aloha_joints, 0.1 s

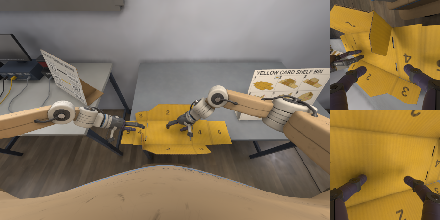R joints 56 23 -81 89 -61 -19 53, 347 -61 835, 2 41 -91, 0 91 41, 69, tips 0 -42 146, 0 43 147. L joints 51 54 -84 108 -35 0 32, 328 145 881, 11 -70 -71, 14 72 -68, 70, tips 0 43 146, 0 -43 146. Torso joints 579. Base. Head 0 57. Camera 85 2 1435, 54 0 -84, 0 -100 0
[0.883, 0.942, -1.458, 1.881, -0.602, -0.004, 0.553, 0.55, 0.000, 0.043, 0.146, 0.000, -0.043, 0.146, 0.986, 0.395, -1.422, 1.561, -1.056, -0.330, 0.919, 0.55, 0.000, -0.042, 0.146, 0.000, 0.043, 0.147, 0.579, 0.000, 0.000, 0.000, -0.001, 0.995]

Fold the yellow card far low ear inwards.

[0.940, 0.906, -1.461, 1.671, -0.641, 0.148, 0.392, 0.55, 0.000, 0.044, 0.145, 0.000, -0.043, 0.147, 0.962, 0.408, -1.425, 1.552, -1.020, -0.321, 0.883, 0.63, 0.000, -0.053, 0.147, 0.000, 0.043, 0.147, 0.578, 0.000, 0.000, 0.000, -0.001, 0.995]
